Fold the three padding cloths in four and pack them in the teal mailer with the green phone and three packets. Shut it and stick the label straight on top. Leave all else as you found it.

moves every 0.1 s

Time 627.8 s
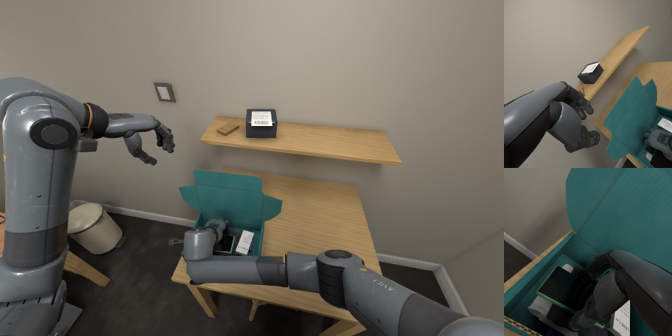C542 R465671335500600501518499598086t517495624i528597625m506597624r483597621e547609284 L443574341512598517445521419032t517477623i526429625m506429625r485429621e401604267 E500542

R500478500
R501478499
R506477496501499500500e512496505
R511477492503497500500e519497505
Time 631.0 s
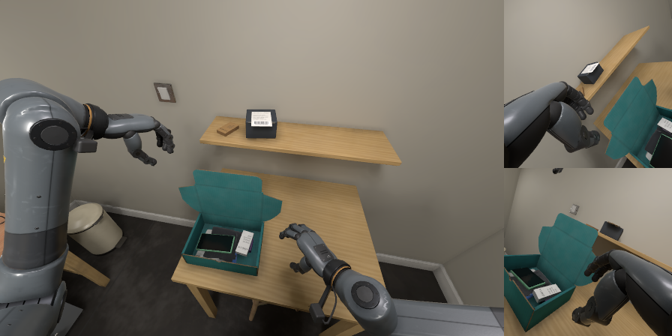C542 R527634308465588533479458588063t517507623i527586625m506586625r484587621e627566248 L443574341512598517445521419032t517477623i526429625m506429625r485429621e401604267 E500542

hold
R500500500
B500500491
L501500500 B500500474
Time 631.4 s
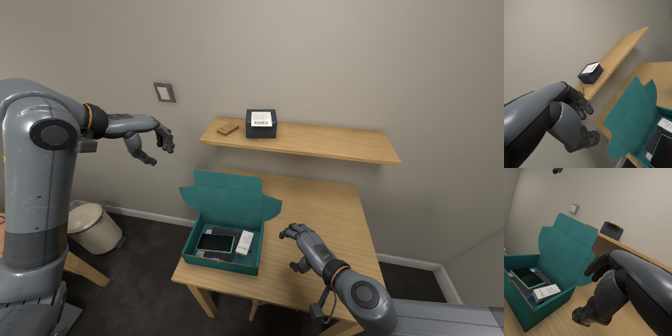C542 R527634308465588533479458588063t517507623i527586625m506586625r484587621e627566247 L443574341512598517445521419032t517477623i526429625m506429625r485429621e402604267 E500542

R501500500 L502500501 B500500454
B500500444
R503500500 B500500447
B500500460
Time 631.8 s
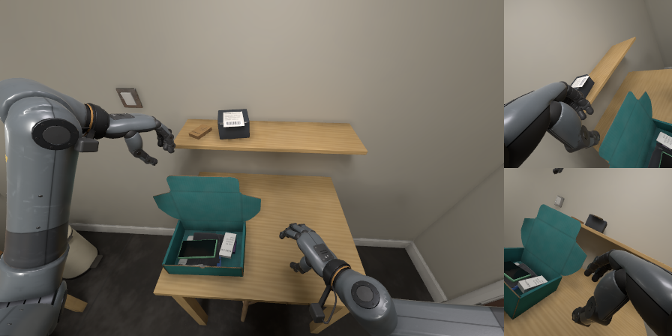C542 R527635308465588533479458588063t517507623i527586625m506586625r484587621e626566247 L443574341512598517445521419032t517477623i526429625m506429625r485429621e401604267 E500542

B500500478
R497499500
L496500499
hold
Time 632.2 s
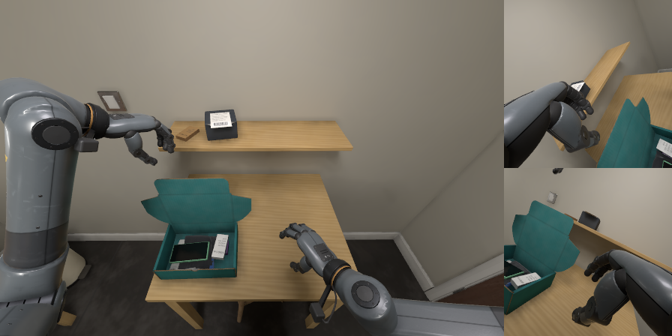C542 R527634308465588533479458588063t517507623i527586625m506586625r484587621e627566248 L443574341512598517445521419032t517477623i526429625m506429625r485429621e401604267 E500542

R500500500
hold
L501500500
hold
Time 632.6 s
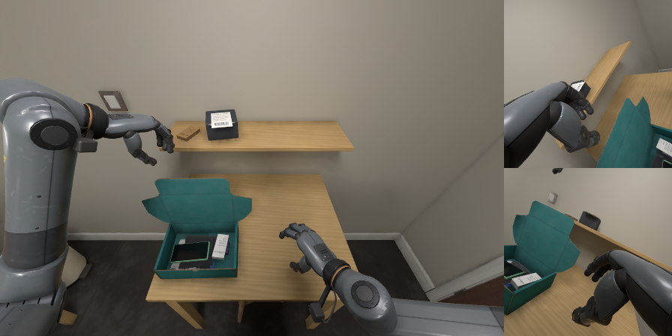C542 R527634308465588533479458588063t517507623i527586625m506586625r484587621e626566248 L443574341512598517445521419032t517477623i526429625m506429625r485429621e401604267 E500542

hold
L498500507499499500500t500503500i500497500m500497500r500497500
L496500515499498501500t500509500i501491500m500491500r499491500
L494500521499497501500t500514500i501486500m500486500r499488500
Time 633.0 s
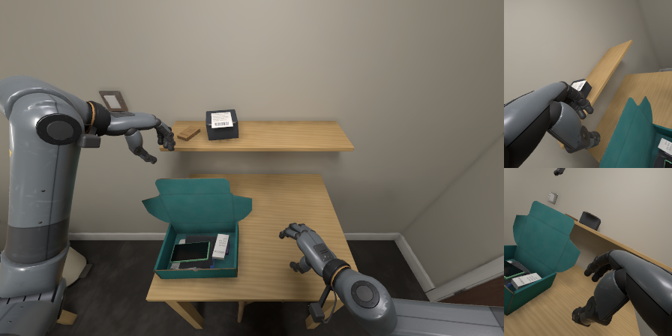C542 R527634308465588533479458588063t517507623i527586625m506586625r484587621e627566248 L442574344511598516446519418038t517480623i526426625m506426625r485426621e401603269 E500542

L493501525498497501500t500517500i502483500m500484500r499486500
L492502528498497501500t500518500i502483500m500482500r499484500
L492502531498496502500t500516501i502483500m500482500r498482500
L493503533498495502500t500515499i502485499m500483500r499485500
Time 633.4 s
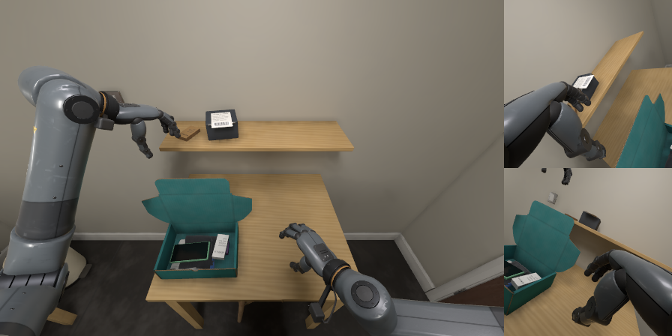C542 R527634308465588533479458588063t517507623i527586625m506586625r484587621e627566248 L438575356509599513450515415081t517501624i528404625m506404625r483406622e401597274 E500542

L493503535498495502500t500511498
L493504537498495502500t500507498i500496498r499493499
L493505539498495502500
L495506539498497501500
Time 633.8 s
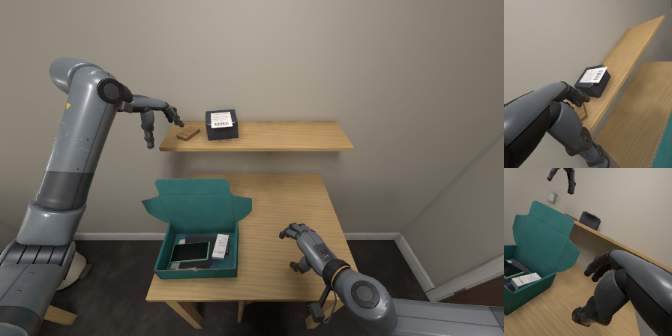C542 R527634308465588533479458588063t517507623i527586625m506586625r484587621e627566248 L435577372505599509456510411096t517512622i529397625m506394625r482394621e403590283 E500542

L496507538498499501500
L496508537498500502500
L497509536498501502500
L498511535498501502500
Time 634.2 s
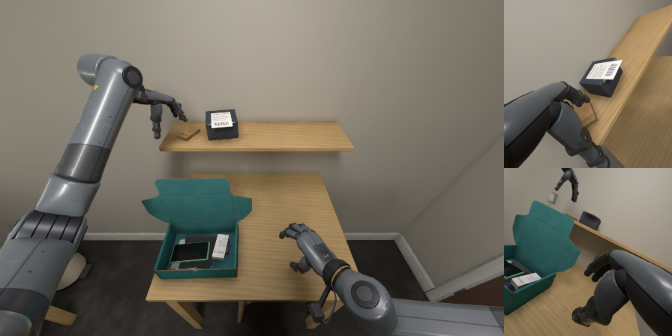C542 R527634308465588533479458588063t517507623i527586625m506586625r484587621e627566248 L433580386503600505456506410096t517513622i529398625m506393625r482394621e408582292 E500542

L498512533498501501500
L499511530498501501500
L499510526499501501500
L500509522499501501500
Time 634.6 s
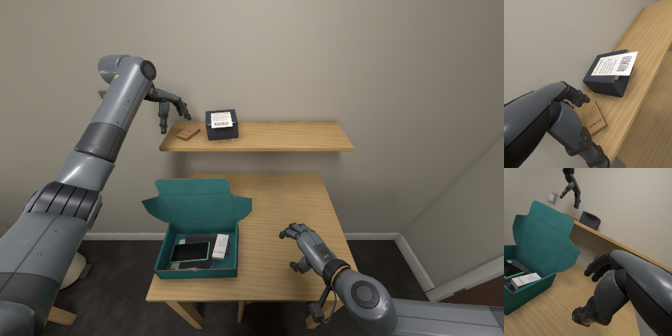C542 R527634308465588533479458588063t517507623i527586625m506586625r484587621e627566248 L432585400501600501455501411096t517513622i529398625m506393625r482393621e415573299 E500542

L500507517
L501504509500500501500
hold
hold
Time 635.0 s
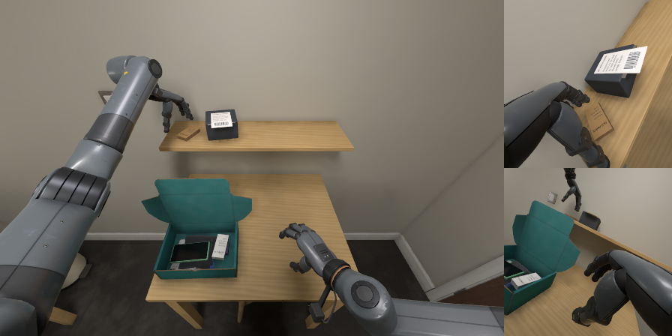C542 R527634308465588533479458588063t517507623i527586625m506586625r484587621e627566248 L432587406500600500454500411096t517513622i529398625m506393625r482393621e419569302 E500542

hold
hold
L500500501
hold
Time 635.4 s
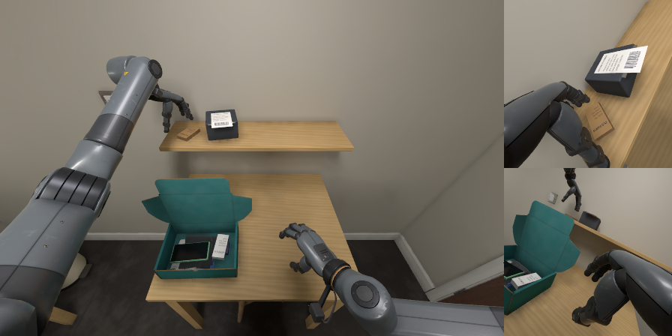C542 R527634308465588533479458588063t517507623i527586625m506586625r484587621e627566248 L432587406500600500454500411096t517513622i529398625m506393625r482393621e419569302 E500542

L500500501
hold
hold
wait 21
L502502503
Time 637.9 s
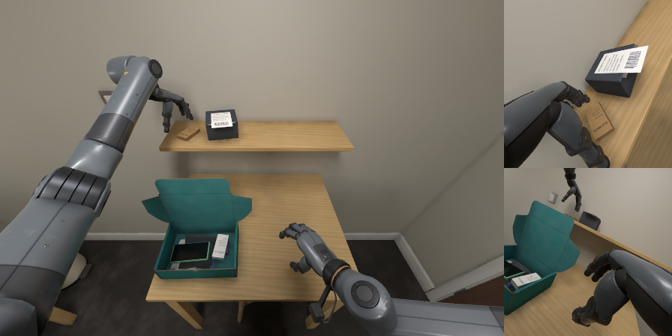C542 R527634308465588533479458588063t517507623i527586625m506586625r484587621e627566248 L432587407500600500454500411096t517513622i529398625m506393625r482393621e420569303 E500542

L503504507
L505506509
L505509510500499500500
L505511510
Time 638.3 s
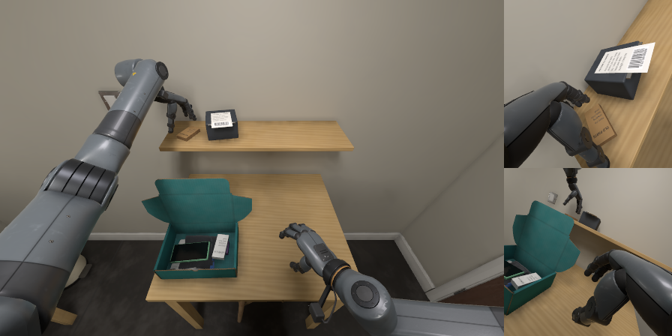C542 R527634308465588533479458588063t517507623i527586625m506586625r484587621e627566248 L434591411500600500455500411096t517513622i529398625m506393625r482393621e423566305 E500542

L505512509
L504513508
L503513506
L503512504
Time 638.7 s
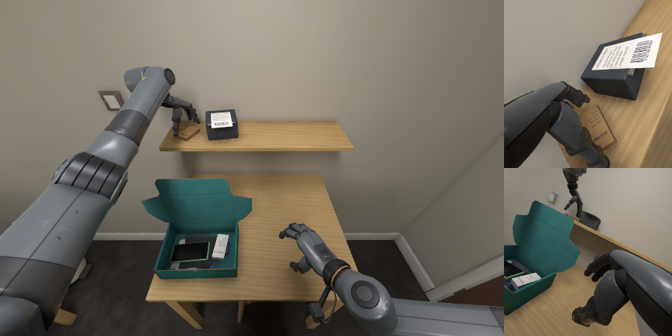C542 R527634308465588533479458588063t517507623i527586625m506586625r484587621e627566248 L435596414500600500455500411096t517513622i529398625m506393625r482393621e428564306 E500542

L502510503
hold
hold
L500500500
hold
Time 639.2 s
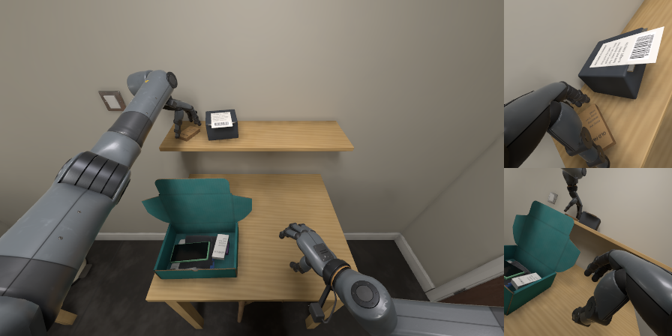C542 R527634308465588533479458588063t517507623i527586625m506586625r484587621e627566248 L436599415500600500455500411096t517513622i529398625m506393625r482393621e429564307 E500542

hold
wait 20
L500503500
L500506500
L499508499
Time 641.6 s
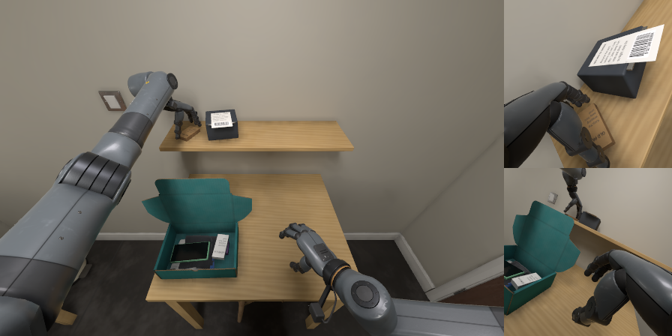C542 R527634308465588533479458588063t517507623i527586625m506586625r484587621e627566248 L436600415500600500455500411096t517513622i529398625m506393625r482393621e429564307 E500542

L499508499501499500500
L499508500
L499507500
L500504500
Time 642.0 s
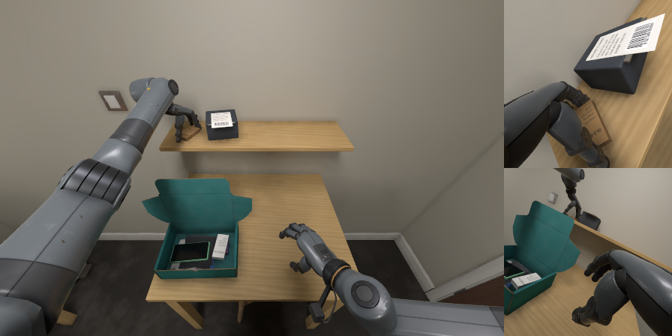C542 R527634308465588533479458588063t517507623i527586625m506586625r484587621e627566248 L436603415500600501456501410096t517513622i529398625m506394625r482393621e429567306 E500542

hold
Lm500499500
Lt500491502i500501500m500502500r500504500
Lt500489502i500503500m500505500r501506500
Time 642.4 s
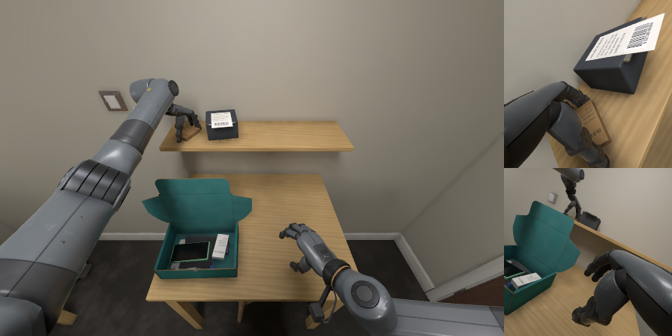C542 R527634308465588533479458588063t517507623i527586625m506586625r484587621e627566248 L436603415500600501456501410095t517509623i528401626m506394625r482396621e428567306 E500542

Li500498499
Lt500494500m500505500r501506500
Lt500501500m500505500r501506500
Lt500501500m500505500r501506500
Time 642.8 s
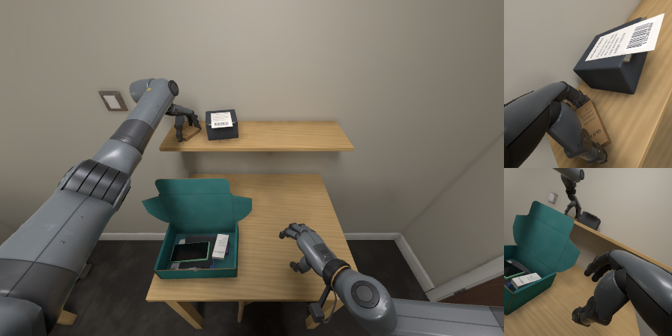C542 R527634308465588533479458588063t517507623i527586625m506586625r484587621e627566248 L436603415500600501456501410089t516505623i528401626m506398624r483404621e428567306 E500542

Lm500506500r501506500
Lm500506500r501506500
Lm500506501r501506500
Lm500506501r501506500
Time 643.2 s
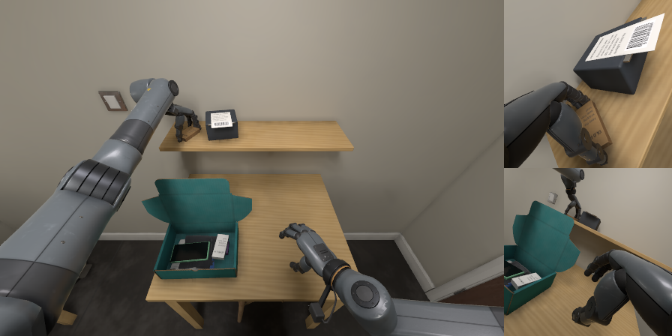C542 R527634308465588533479458588063t517507623i527586625m506586625r484587621e627566248 L436603415500600501456501410087t516506623i528401626m506403624r484411621e428567306 E500542

Lm500506501r501506500
Lm500505500r501506500
Lm500505500r500505500
Lt500497501i500497499m500501500r499492500
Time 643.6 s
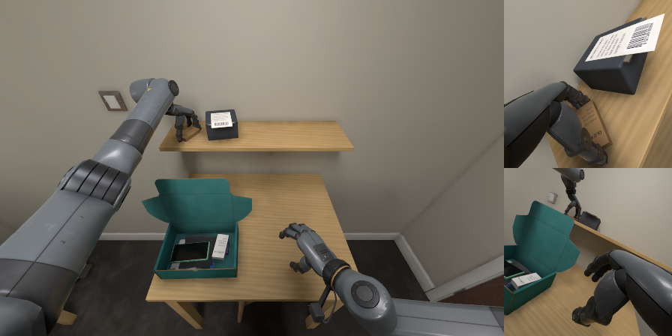C542 R527634308465588533479458588063t517507623i527586625m506586625r484587621e627566248 L436603415500600502456502410086t516506623i528401626m506405624r484417621e428567306 E500542

Lt500493501i500499500r499490500
Lt501489501i500502500m500502500
Lt501488502i500503501m500504501
Lm500505500
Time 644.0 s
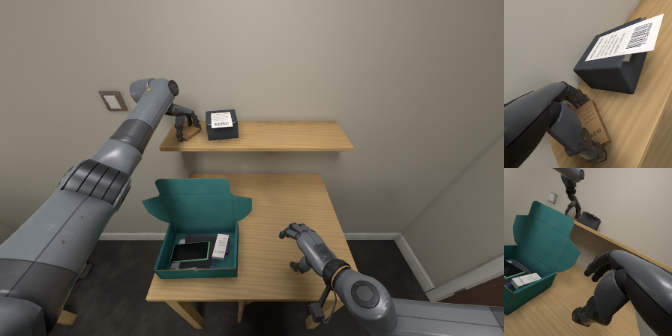C542 R527634308465588533479458588063t517507623i527586625m506586625r484587621e627566248 L436603415500600501456501410083t517502624i528402626m506404624r483407621e428567306 E500542

Lt500490501m500507500r500501500
L500502501500500499500t500491501i500503501
hold
hold
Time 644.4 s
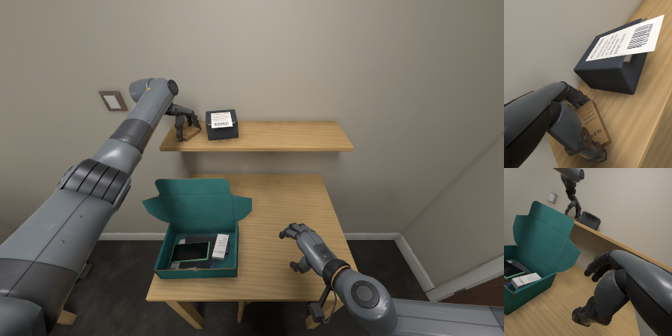C542 R527634308465588533479458588063t517507623i527586625m506586625r484587621e627566248 L436603415501600501456501410082t517502624i528402626m506404624r483408621e428567306 E500542

L499498499
L499493498
L497487496
L496482492
